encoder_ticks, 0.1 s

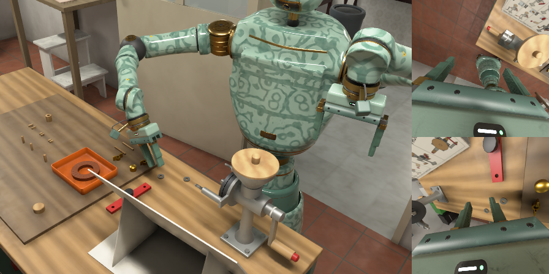R joints 82 62 -85 101 -97 69 27, 500 -248 95, 14 49 -86, -22 -83 -51, 40. L joints 127 38 -95 73 163 -140 92, 528 266 379, 0 0 -100, 0 -100 0, 110. Torso joints 328. Base. Camera 1316 300 879, -74 -35 -57, -45 89 4
2977,2759,1084,3194,944,2835,2358,40,3491,2477,964,2882,3901,458,3090,110,328,0,0,2048

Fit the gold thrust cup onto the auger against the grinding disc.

3021,2760,1039,3185,856,2924,2355,40,3491,2477,964,2882,3901,458,3089,110,328,0,0,2048
